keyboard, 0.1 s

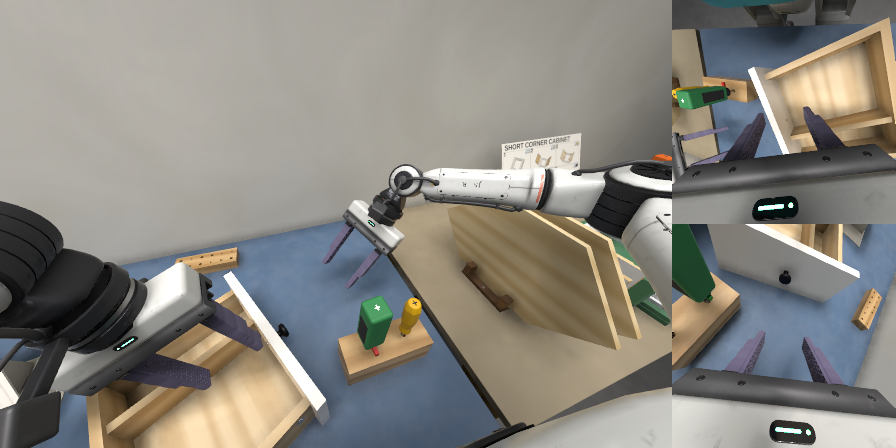R 7 433 347, -52 83 -19, -67 -26 69, 70. L -153 351 124, 29 95 12, -82 31 -49, 72. Base. Camera 564, 0 64 77, 100 0 0

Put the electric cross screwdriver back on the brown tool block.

L> a15 r3 s5 k1 q3 j2
